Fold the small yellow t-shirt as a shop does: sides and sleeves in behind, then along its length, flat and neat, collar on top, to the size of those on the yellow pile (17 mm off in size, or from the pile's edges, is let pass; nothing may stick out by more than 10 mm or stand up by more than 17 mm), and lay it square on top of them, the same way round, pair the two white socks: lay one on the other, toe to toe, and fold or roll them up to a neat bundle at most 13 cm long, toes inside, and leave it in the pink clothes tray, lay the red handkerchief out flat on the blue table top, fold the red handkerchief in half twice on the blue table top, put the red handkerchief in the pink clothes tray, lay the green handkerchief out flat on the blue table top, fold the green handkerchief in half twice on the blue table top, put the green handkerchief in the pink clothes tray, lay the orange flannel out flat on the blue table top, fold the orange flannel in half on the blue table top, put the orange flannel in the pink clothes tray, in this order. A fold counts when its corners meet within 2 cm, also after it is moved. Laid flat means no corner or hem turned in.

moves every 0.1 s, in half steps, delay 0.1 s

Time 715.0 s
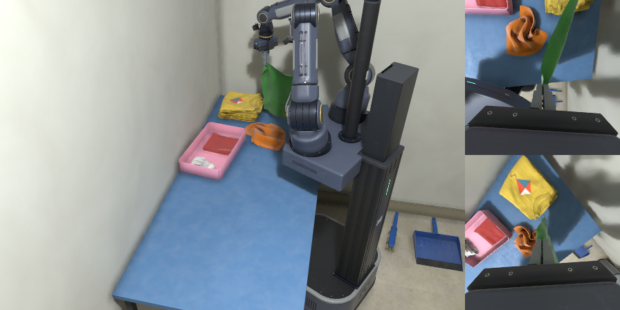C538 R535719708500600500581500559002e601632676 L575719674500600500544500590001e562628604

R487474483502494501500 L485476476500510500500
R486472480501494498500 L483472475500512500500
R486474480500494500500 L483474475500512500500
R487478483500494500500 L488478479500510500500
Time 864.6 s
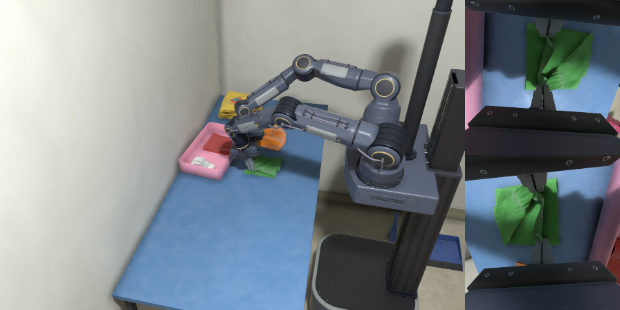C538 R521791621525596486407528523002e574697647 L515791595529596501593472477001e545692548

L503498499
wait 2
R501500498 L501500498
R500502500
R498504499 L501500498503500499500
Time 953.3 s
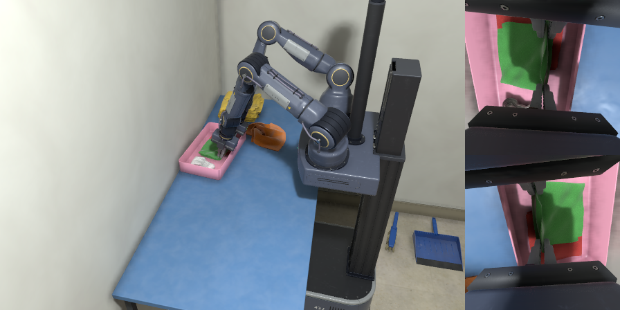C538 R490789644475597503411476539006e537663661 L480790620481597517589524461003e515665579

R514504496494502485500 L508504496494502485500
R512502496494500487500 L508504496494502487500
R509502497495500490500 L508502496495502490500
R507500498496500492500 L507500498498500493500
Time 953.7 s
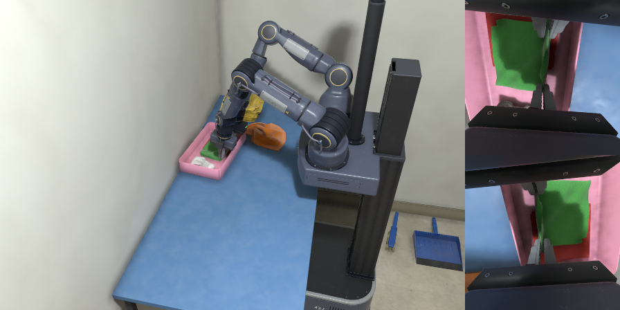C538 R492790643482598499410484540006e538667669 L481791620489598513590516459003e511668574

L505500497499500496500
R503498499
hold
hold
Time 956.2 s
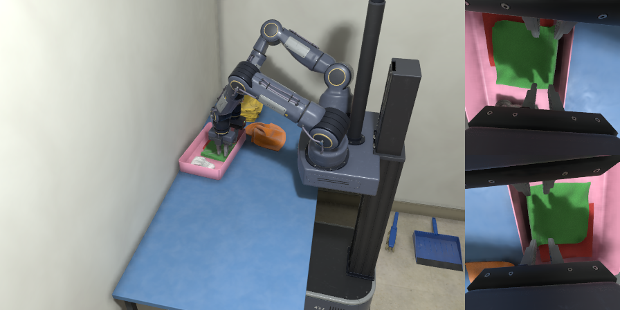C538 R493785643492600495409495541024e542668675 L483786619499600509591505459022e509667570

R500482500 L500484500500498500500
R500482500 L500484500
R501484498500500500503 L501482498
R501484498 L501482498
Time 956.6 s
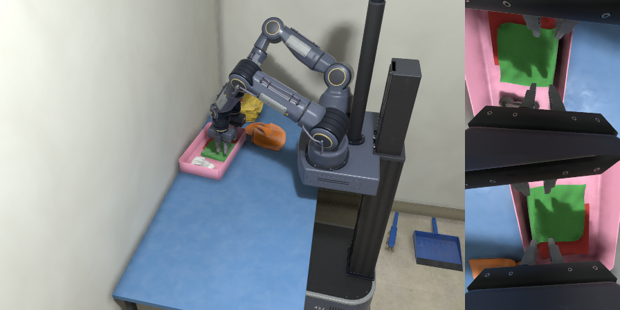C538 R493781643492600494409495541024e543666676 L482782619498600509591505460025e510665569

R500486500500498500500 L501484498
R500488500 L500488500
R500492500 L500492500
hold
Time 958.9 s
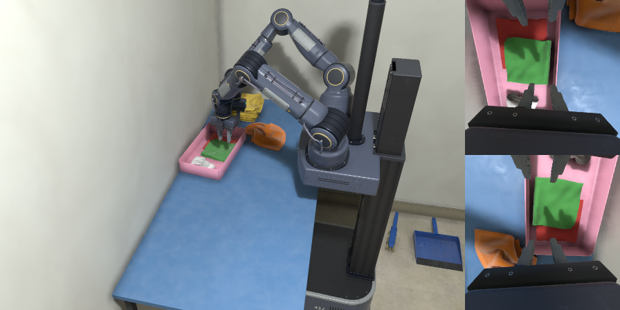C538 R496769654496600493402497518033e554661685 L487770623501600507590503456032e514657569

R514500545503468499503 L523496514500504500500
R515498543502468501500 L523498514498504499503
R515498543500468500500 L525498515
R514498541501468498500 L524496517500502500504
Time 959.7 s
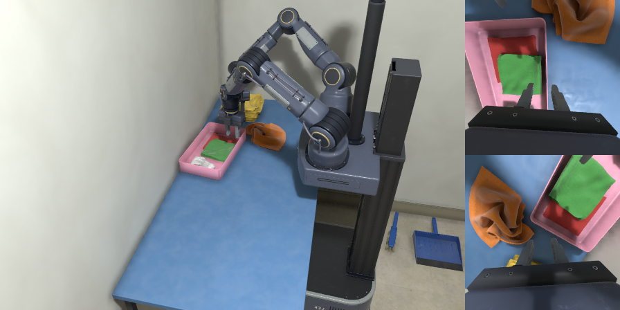C538 R502769673500600494404498471036e563664695 L496769630502600506588501452036e518656574

R514500541503468499500 L527498515500504500503
R514500539502468501500 L529498514
R513498536500468500500 L528498516500504500500
R514498539501468498500 L528498516498504499500
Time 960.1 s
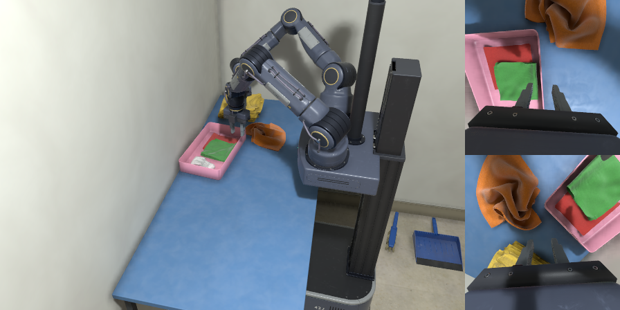C538 R504769682502600495414499449039e567665699 L502769634502600505586501449039e520656578

R513498536503470499500 L527498515
R513498530502474501500 L525498515500502500500
R509498522500480500500 L520498509
R507498517500486500500 L515498505500502500500
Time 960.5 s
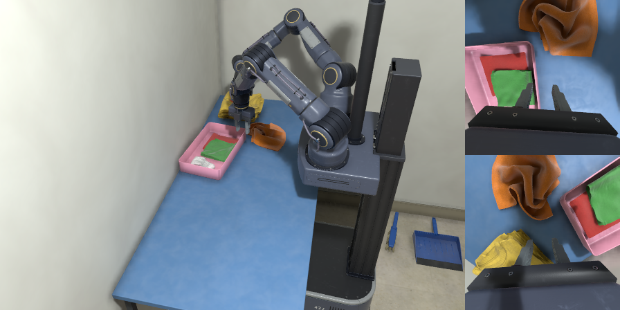C538 R507769689503600496427500432039e570666701 L507769638502600504585500447039e523656581

R504498508500492500500 L508498503
L504500499
hold
hold
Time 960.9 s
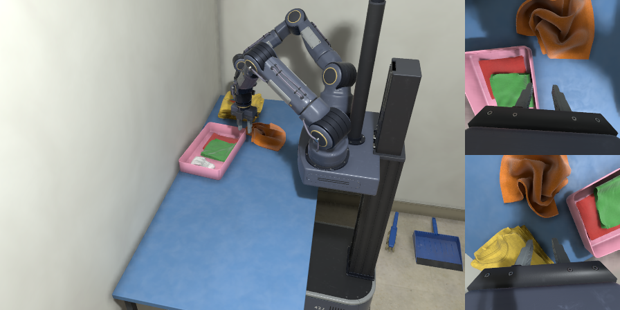C538 R507769691504600496430500428039e571667702 L509769638502600504585500447039e523656581

L501498498
hold
B496499500
B485497500
B471493500
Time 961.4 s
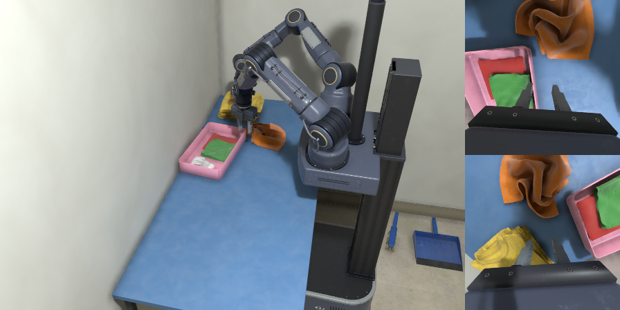C538 R509769691504600496430500428039e573667702 L510769638503600504585500447039e525656581

B457489500
B448487500
B445486500
B447487500
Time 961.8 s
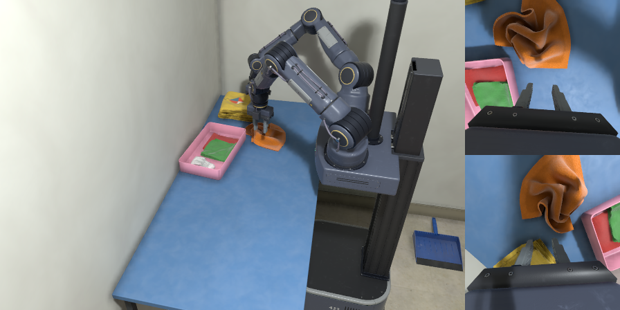C538 R534769690504600496430500428039e594666701 L536768638502600504585500447039e546656580

B453488500
B466492500
B480495500
hold
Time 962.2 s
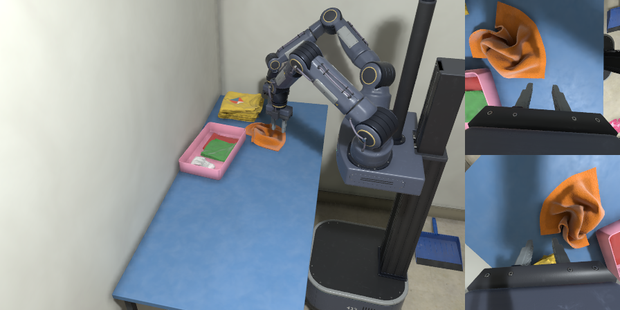C538 R547769690503600496430499428039e610667700 L549768637502600504585500447039e562656580

hold
hold
hold
hold
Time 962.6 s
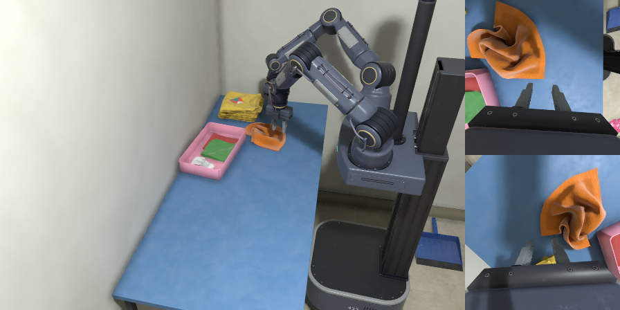C538 R547769690504600496430500428039e610667700 L548769637503600504585500447039e562656580

R503504497 L503504499
R501512498 L501514498
R501522498 L501524498
R503528499 L503528499
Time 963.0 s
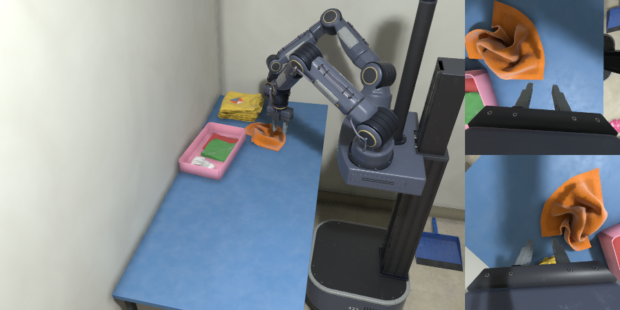C538 R547772690504600496430500428039e609668701 L548772637503600504585500447039e562658581

R504532499 L503532497
R503534499502500501500 L503536497
R502534501 L503534499
R503530499 L504532499
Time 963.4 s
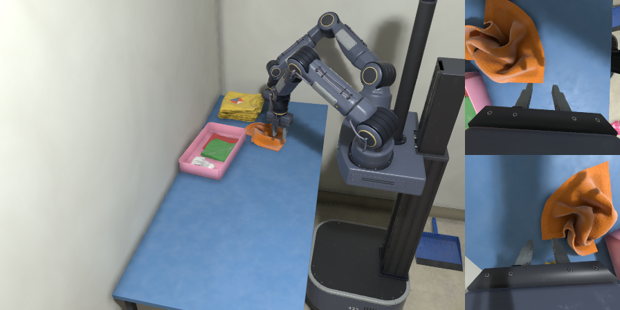C538 R547779690504600497430500428039e607673701 L549779637503600504585500447039e561663584

R503522499 L503524499
R503516499 L503516499
hold
hold
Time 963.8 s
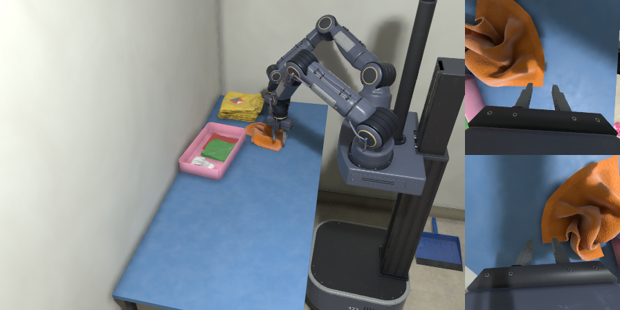C538 R548783690504600497430500428039e606675702 L549783637503600504585500447039e560665585

hold
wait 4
R499502497499502502500 L501504498
R497508497 L501510498501500503500
R494514498501504504500 L499516497501500504500
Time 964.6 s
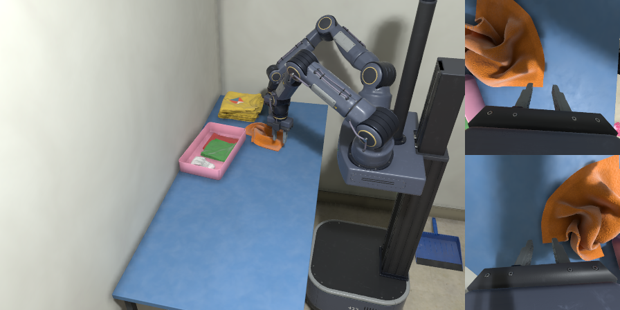C538 R547784690503600496430499429039e606676702 L549784637502600504585500447039e560666586

R494520498501506504500 L499520497499500504500
R495524496500506506500 L497524497500498506500
R497526497500506506500 L499526497500498506500
R498524499 L501524498
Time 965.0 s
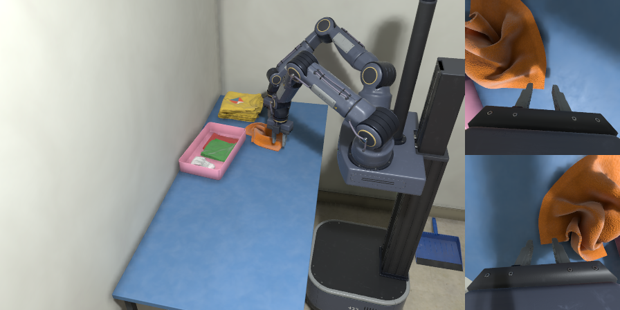C538 R546789690499600496427497432039e605678702 L548789637498600504585503448039e562668589

R501524498 L500522500
R501518498 L501520498
R501510498 L501512496
R501504498
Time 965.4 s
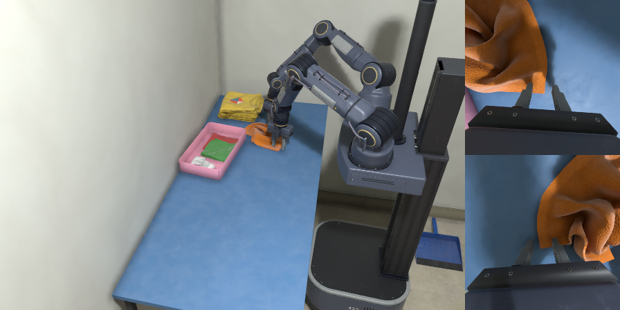C538 R545793690498600496426496432039e603681702 L548794637498600504585504448039e562672590

L501500498
hold
hold
hold
R501500498 L503502499
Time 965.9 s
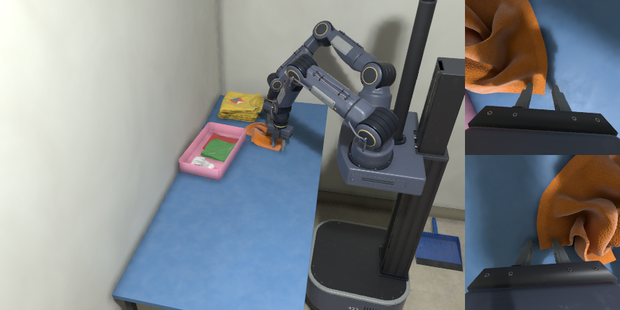C538 R545794690498600496427496432039e603682702 L548794637498600504585504448039e562672590

R501502498 L501504498
L501506498
R501502498 L501504498
R503502499 L501504498
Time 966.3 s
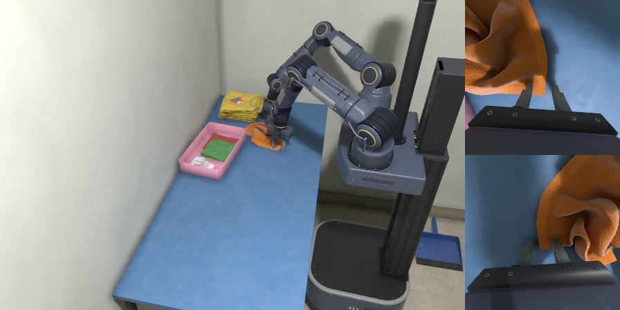C538 R545795690498600496427496432039e603682702 L548795638498600504585504448039e561673591

R503504499 L501506498
R501504496
R501504498
hold
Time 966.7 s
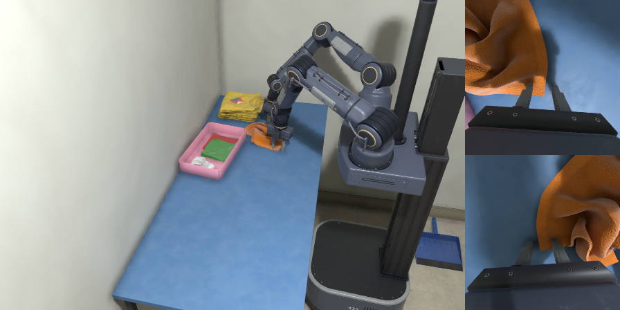C538 R545796690498600496427496432039e603683702 L548795638497600504585504448039e561673591

R501502498
R501504498
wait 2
R501502498500502500500 L501504496500500500497
R501502496 L501506498
R499502496500500500496 L501504498500500500495
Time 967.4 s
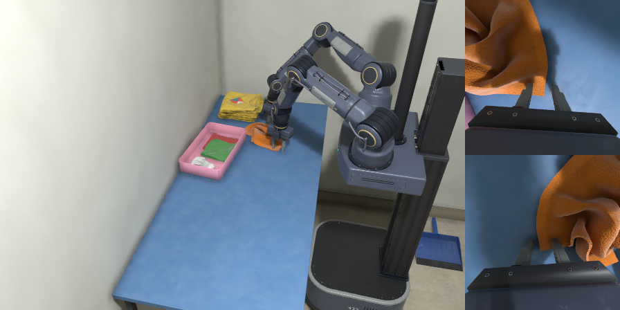C538 R545796690498600496426495433038e603683702 L548795638497600504585505448039e562673591

L499504497
R499504496500500500493 L499504497498500499496
R500502494 L499504497
R499502496500500500497 L499504497500500500497
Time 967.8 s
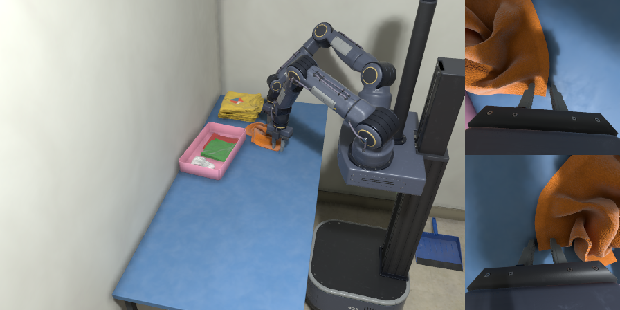C538 R545796690497600496426495433031e603683702 L547795638496600504585505448031e562673591

L499506497
R499502496500500500497 L499506497500500500497
R500504494 L499504497
R500504494500500500497 L499504497499500497497
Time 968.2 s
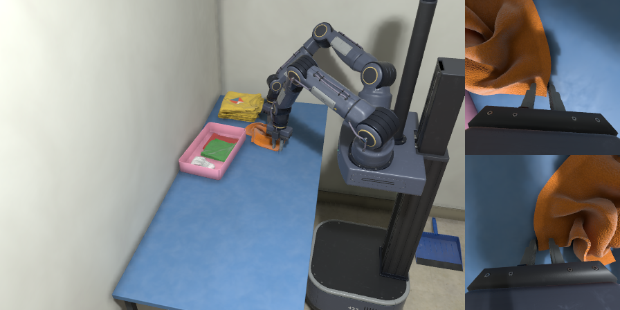C538 R544796689497600495426494433025e603683702 L547795638496600505585506448025e562673591

R500502494
R500502494501500498497 L499506497500500500497
R498504493 L498506499
R499504496500500500497 L498504499500500500496
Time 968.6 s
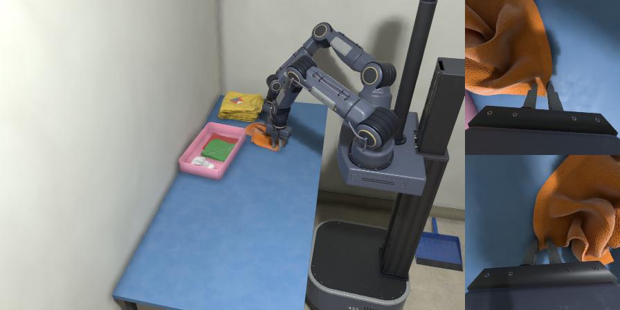C538 R544796689497600495426495433019e602683702 L546795639496600505585506448020e561674591

R499502496
R499504496500500500497 L499504497500500500497
L499506497
R499502496500500500497 L499506497500500500497
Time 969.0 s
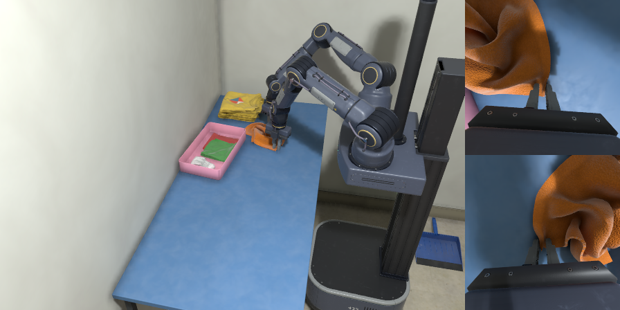C538 R543795688497600495426494432011e602684702 L545795639496600505585507448010e561674591

L498504499
R499502496500500500495 L499504497500500500495
R497504495500500500495 L498506499500500500495
R499504496 L499506497
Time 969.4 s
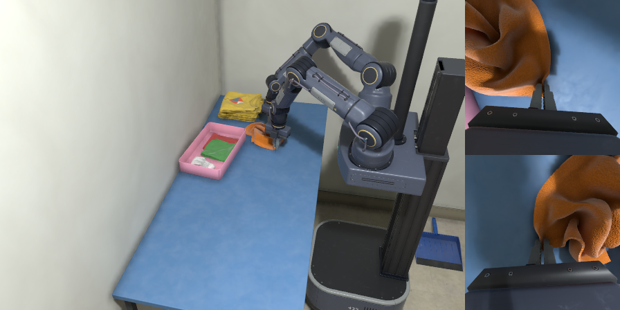C538 R543795688496600495427494432005e602684702 L545795640496600505585507448003e561674591

hold
R501502496
R501502496498500499490
hold
hold
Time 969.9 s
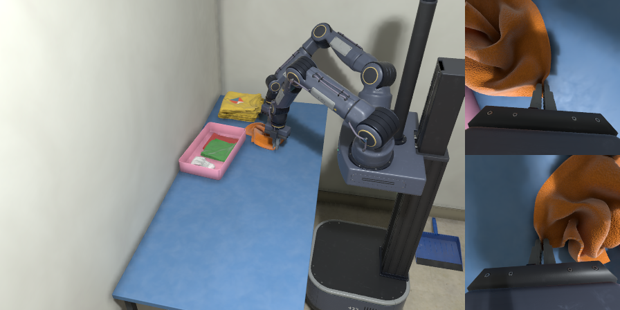C538 R542795688497600494427494432004e602684702 L545795640496600505585507448003e561674591

R503492497500506500500 L501494496500498500500
R505478497500510500500 L504480495500494500500
R506460500501514498500 L505464491501492498500
R508448501501520498500 L508450488501490498500
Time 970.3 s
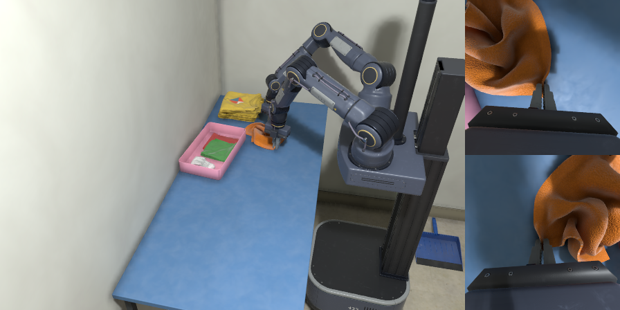C538 R543793688497600494423494436004e603680701 L545793639496600505586506450003e562671590

R508444501499524497500 L506444487501486498500
R512444502498528499500 L506444487501484498500
R514444503498530499500 L507446485501482498500
R513448500498530499500 L507448485500482500500
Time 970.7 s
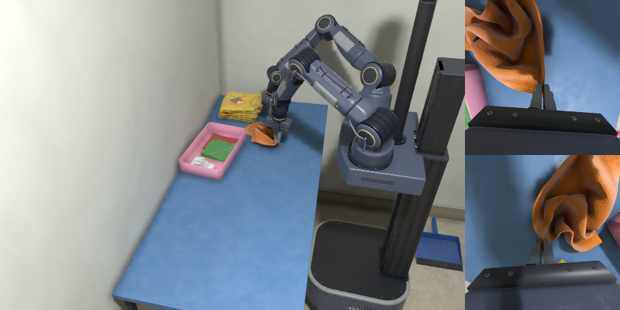C538 R545781688497600495413494451004e607670700 L546781637497600505591505459003e564661586

R513448500498530499500 L505448485502482501500
R513448500499530497500 L504448487503484499500
R512444502499530497500 L503444486501486498500
R511440499499526497500 L499442489499488497500
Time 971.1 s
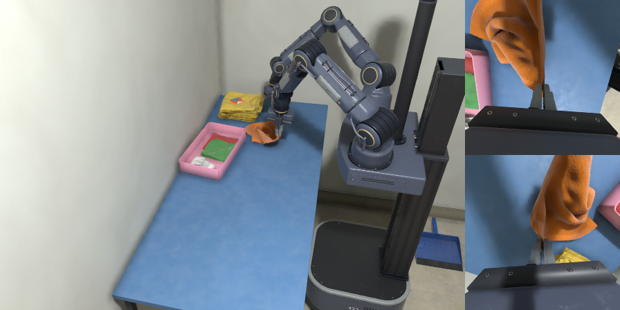C538 R548769689496600494404495473004e611662698 L547769634496600506596505472003e567652581

R510436501499524496500 L498436489499488496500
R509436499501522496500 L498434489499490496500
R507432498501524496500 L496432488499490496500
R507432498499522496500e519470487 L498436489499490496500
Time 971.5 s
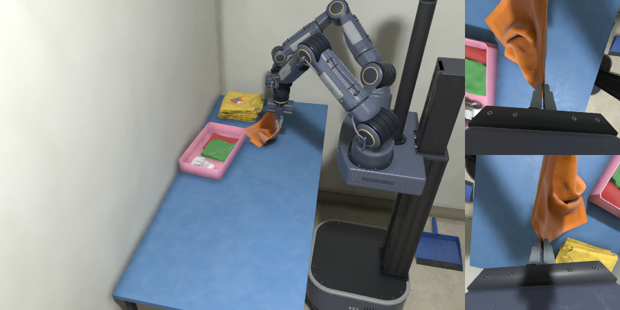C538 R549757689497600495401497488004e616653695 L546757632498600505598503479003e569645574

R507432498499520496500e519472487 L494434487499492496500
R507436498501518496500e518472485 L494434487499494497500
R504436493501516498500 L492436487
R505436491500516500500 L492436487500500500500
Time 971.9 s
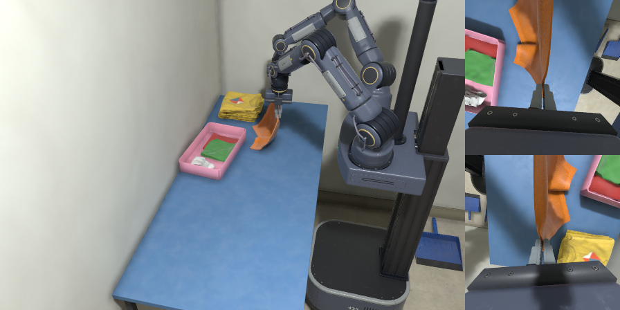C538 R550743689499600495400500502004e620646691 L545743630500600505599500484003e571639568

R504434489500514500500 L488436485500502500500
R503436486500514500500 L487438487500502500500
R501442485500512500500 L487442487
R501446485500512500500 L487446487
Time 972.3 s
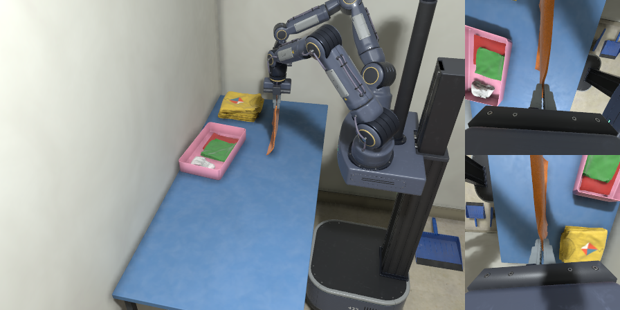C538 R551730687499600495401499513004e624640687 L542730628500600505599500483003e573635562

R502458488500510500500 L491460489500502500500
R501468490 L492470491
R502484494 L496484494
R501494496500502500500
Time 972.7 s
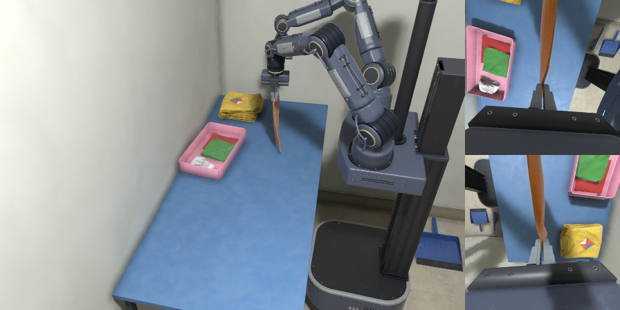C538 R550722685498600495402499517004e626637685 L540722626500600505598500482003e574633559

hold
hold
hold
hold
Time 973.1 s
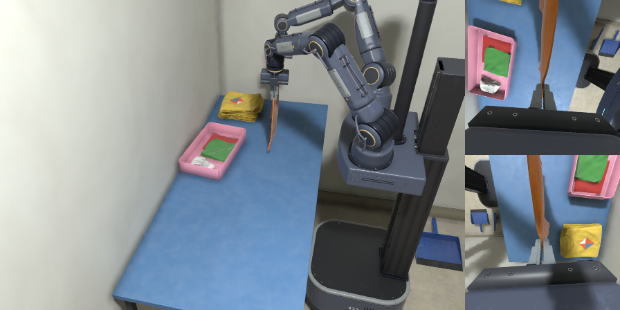C538 R550722685498600495402499518004e626637685 L540722626501600505598500482003e574633559

hold
hold
hold
hold
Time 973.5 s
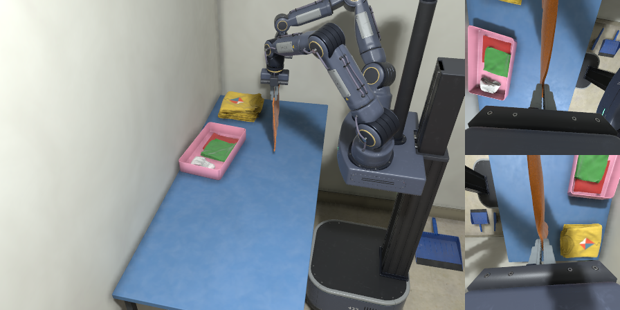C538 R551722685498600495402499518004e626637685 L540722626500600505598500482003e574633559

hold
hold
hold
hold
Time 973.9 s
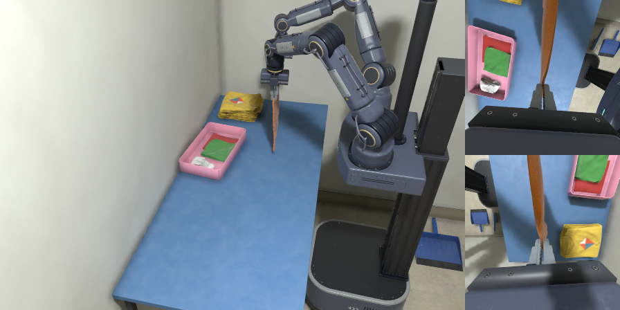C538 R551722685498600495402499518004e626637685 L540722626500600505598500482003e574633559

hold
hold
hold
hold
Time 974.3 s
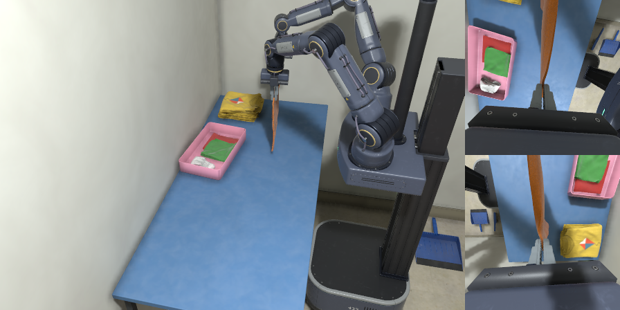C538 R551722685498600495402499518004e626637685 L540722626500600505598500482003e574633559

hold
hold
hold
hold
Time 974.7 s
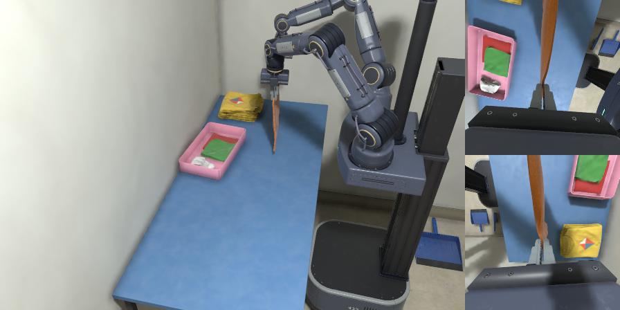C538 R551722685498600495402499518004e626637685 L540722626500600505598500482003e574633559

hold
hold
hold
hold
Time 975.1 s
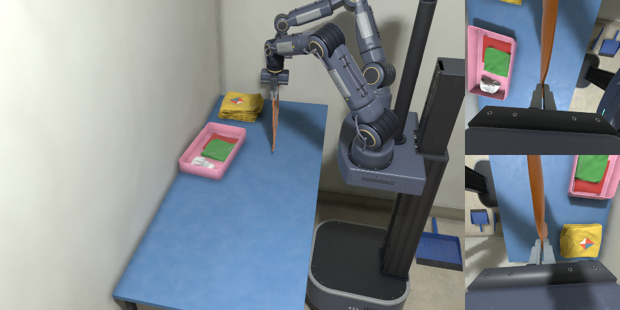C538 R551722685498600495402499518004e626637685 L540722626500600505598500482003e574633559

hold
hold
hold
hold
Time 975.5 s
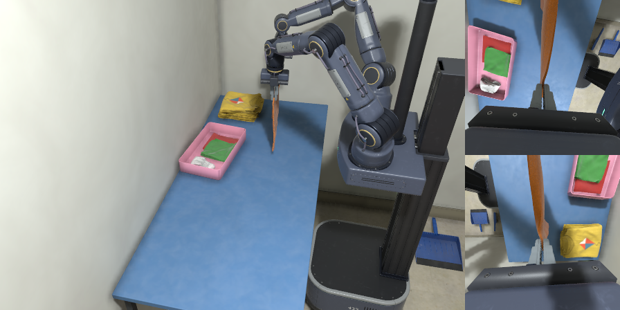C538 R551722685498600495402499518004e626637685 L540722626500600505598500482003e574633559

hold
hold
hold
hold
R496498492500502500500 L497498491
